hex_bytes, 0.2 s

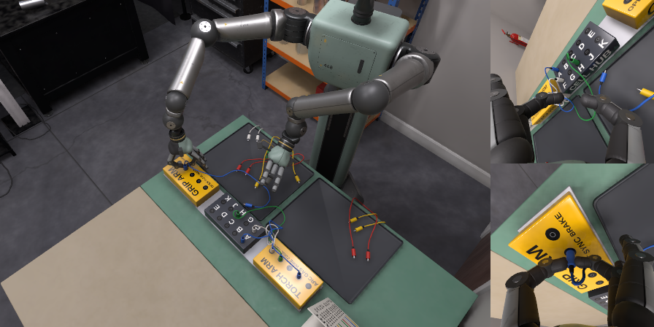R -257 1205 866, 7 98 -20, 97 -3 23, 8, tips 0 -15 128, 23 79 145, 0 10 131, -23 78 145. L 50 1124 730, -50 59 -63, -6 71 70, 23, tips 0 21 129, 23 -102 129, 0 -19 131, -23 -103 129. Base. Camera 1271, -1 81 59, 100 1 0

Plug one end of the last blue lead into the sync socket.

7F17FD7AF800800800FFF800800800800800800800800800800800800802801805800800800D1E800800800800800800800800800800800800800800800
